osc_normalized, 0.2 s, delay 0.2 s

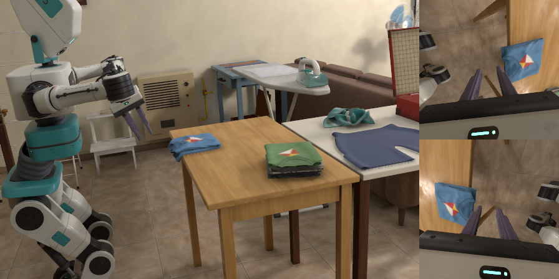R 389 -87 109, 35 5 -94, -94 0 -35, 40. L 390 45 108, 34 -15 -93, 94 0 35, 40. Base. Camera 297 -1706 582, 20 93 -31, 97 -24 -9

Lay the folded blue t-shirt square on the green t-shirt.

[0.060, 0.003, -0.034, -0.021, -0.145, -0.014, 0.14, 0.059, 0.001, -0.032, -0.009, -0.135, -0.001, 0.14, 0.000, 0.000, 0.000]
